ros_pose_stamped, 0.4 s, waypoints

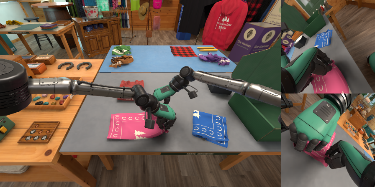R 534 -95 48, -1 3 -100, -11 99 3, 0, tips 17 44 122, 21 57 125, 4 55 124, -12 52 122, -28 54 109. L 427 -105 49, 0 -2 -100, -11 99 -2, 0, tips 14 -37 124, 20 -52 125, 4 -52 126, -13 -47 122, -27 -49 109. Base. Head 0 35. Camera 138 0 513, 74 0 -67, 0 -100 0
right_pose: {position: {x: 0.5342, y: -0.0947, z: 0.0483}, orientation: {x: 0.055, y: -0.998, z: -0.014, w: 0.004}}
right_gripper: {position: 0.0000}
right_thumb: {thumb_x: 0.0165, thumb_y: 0.0438, thumb_z: 0.1216}
right_index: {index_x: 0.0214, index_y: 0.0574, index_z: 0.1254}
right_middle: {middle_x: 0.0036, middle_y: 0.0555, middle_z: 0.1244}
right_ring: {ring_x: -0.0123, ring_y: 0.0516, ring_z: 0.1216}
right_little: {little_x: -0.0279, little_y: 0.0536, little_z: 0.1089}
left_pose: {position: {x: 0.4269, y: -0.1054, z: 0.0494}, orientation: {x: 0.056, y: -0.998, z: 0.011, w: 0.001}}
left_gripper: {position: 0.0000}
left_thumb: {thumb_x: 0.0143, thumb_y: -0.0375, thumb_z: 0.1244}
left_index: {index_x: 0.0204, index_y: -0.0524, index_z: 0.1249}
left_middle: {middle_x: 0.0041, middle_y: -0.0516, middle_z: 0.1256}
left_ring: {ring_x: -0.0127, ring_y: -0.0475, ring_z: 0.1221}
left_little: {little_x: -0.0272, little_y: -0.0490, little_z: 0.1094}
base: {forward: 0.0000, left: 0.0000, turn_left: 0.000}
head: {pan: 0.002, tilt: 0.619}

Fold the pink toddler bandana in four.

right_pose: {position: {x: 0.5330, y: -0.0802, z: 0.0599}, orientation: {x: 0.053, y: -0.998, z: -0.013, w: -0.001}}
right_thumb: {thumb_x: 0.0176, thumb_y: 0.0558, thumb_z: 0.1166}
right_index: {index_x: 0.0205, index_y: 0.0475, index_z: 0.1220}
right_middle: {middle_x: 0.0042, middle_y: 0.0518, middle_z: 0.1228}
right_ring: {ring_x: -0.0123, ring_y: 0.0525, ring_z: 0.1216}
right_little: {little_x: -0.0278, little_y: 0.0545, little_z: 0.1089}
left_pose: {position: {x: 0.4261, y: -0.0911, z: 0.0601}, orientation: {x: 0.051, y: -0.999, z: 0.011, w: -0.004}}
left_thumb: {thumb_x: 0.0174, thumb_y: -0.0580, thumb_z: 0.1165}
left_index: {index_x: 0.0200, index_y: -0.0438, index_z: 0.1217}
left_middle: {middle_x: 0.0042, middle_y: -0.0453, middle_z: 0.1227}
left_ring: {ring_x: -0.0126, ring_y: -0.0465, ring_z: 0.1218}
left_little: {little_x: -0.0270, little_y: -0.0495, little_z: 0.1093}
base: {forward: 0.0001, left: 0.0000, turn_left: 0.000}
